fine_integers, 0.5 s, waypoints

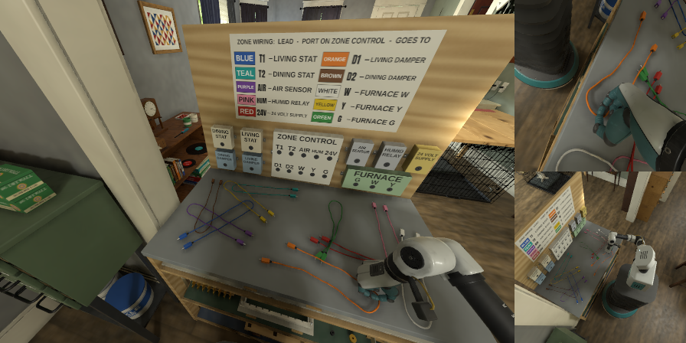R 316 -317 863, -14 -41 -90, 30 85 -43, 0, tips 18 37 108, 20 49 108, 7 45 63, -10 43 56, -22 41 51. Base. Head 6 34. Camera 98 4 1457, 80 8 -60, 10 -100 -1
31641,-31658,86250,-5033,-29522,6692,0,1752,3706,10793,1965,4855,10780,669,4477,6278,-1007,4297,5588,-2191,4146,5088,0,0,0,996,5996

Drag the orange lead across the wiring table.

31840,-31730,86205,-5035,-29522,6687,36,2038,5843,9331,2362,3124,9225,666,4448,6341,-1022,4323,5574,-2153,4145,5083,9,11,5,996,5992
